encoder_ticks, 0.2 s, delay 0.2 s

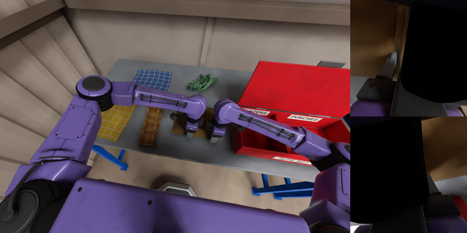R joints 70 47 97 116 -71 -108 15, 426 -136 17, 0 0 -100, 100 -4 0, 57. L joints 92 15 74 97 -64 -89 16, 432 -22 18, 0 0 -100, -100 4 0, 57. Torso joints 746. Base. Head 9 56. Camera 121 11 599, 55 8 -83, 15 -99 0
2844,2581,3151,3371,1239,819,2224,57,3100,2217,2891,3155,1324,1035,2229,57,746,0,0,2048,2147,2686

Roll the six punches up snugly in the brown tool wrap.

2846,2584,3148,3380,1239,819,2230,52,3101,2218,2890,3165,1321,1036,2238,52,746,0,0,2048,2147,2684
